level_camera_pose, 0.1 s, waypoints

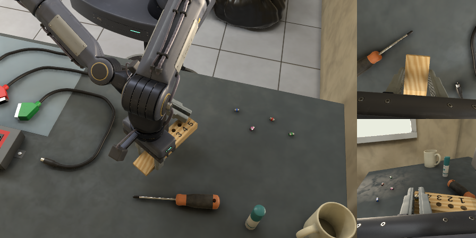R 34 677 475, 88 20 -43, -44 -1 -90, 8. L -44 703 372, 0 100 0, -74 0 67, 43. Camera 779, 2 83 56, 100 -3 0
R509669369588520457456499410008 L489676343500600500426500567043

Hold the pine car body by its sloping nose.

R508670369589511456456500410000 L489676343500600500426500568034
